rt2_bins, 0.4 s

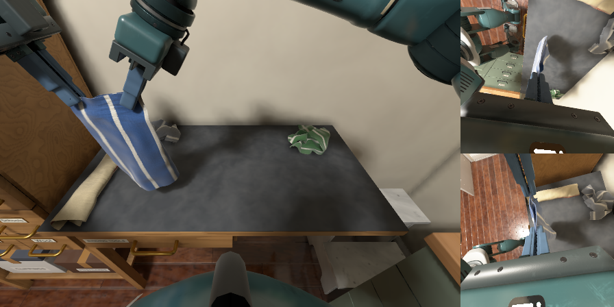R 388 157 1157, -1 57 -82, 100 1 0, 3. L 388 246 1162, 0 -36 -93, 100 0 0, 3. Base. Head 0 42. Camera 113 0 1290, 74 0 -67, 0 -100 0

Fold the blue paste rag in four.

0 101 128 122 128 128 128 244 101 128 121 128 128 128 246 128 128 128 128 128
